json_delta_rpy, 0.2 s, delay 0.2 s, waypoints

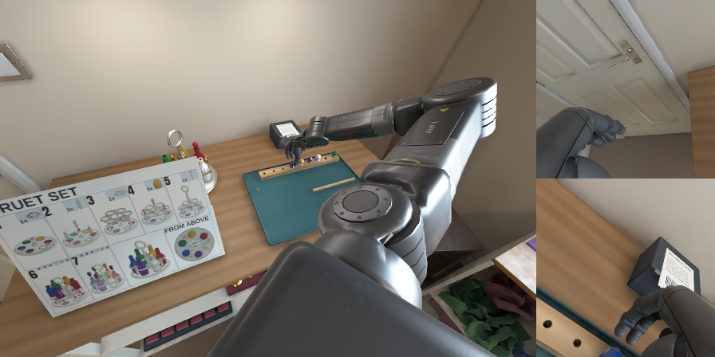R 319 -622 62, 0 0 -100, 83 -56 0, 32, tips 15 23 125, 24 70 126, 6 70 126, -10 40 66, -22 39 59. L 565 210 459, 0 0 -100, -100 0 0, 96, tips 15 12 123, 21 -106 124, 4 -106 125, -13 -107 122, -28 -104 102. Base. Head -54 46. Camera 51 -67 602, 39 -56 -73, -81 -59 2

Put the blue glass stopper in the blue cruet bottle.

{"right": {"position": {"x": 1.6, "y": 1.2, "z": -20.0}, "rotation": {"roll": 0.2, "pitch": 0.2, "yaw": 0.7}, "thumb": {"thumb_x": -0.1, "thumb_y": 0.1, "thumb_z": 0.0}, "middle": {"middle_x": 0.0, "middle_y": -0.6, "middle_z": 0.0}, "ring": {"ring_x": 0.0, "ring_y": 0.1, "ring_z": -0.6}, "little": {"little_x": 0.5, "little_y": -0.2, "little_z": -0.6}}, "left": {"position": {"x": 0.4, "y": -0.3, "z": 0.3}, "rotation": {"roll": 0.0, "pitch": -0.1, "yaw": 0.0}}, "base": {"forward": 0.0, "left": 0.4, "turn_left": 0.0}, "head": {"pan": 0.2, "tilt": 0.0}}
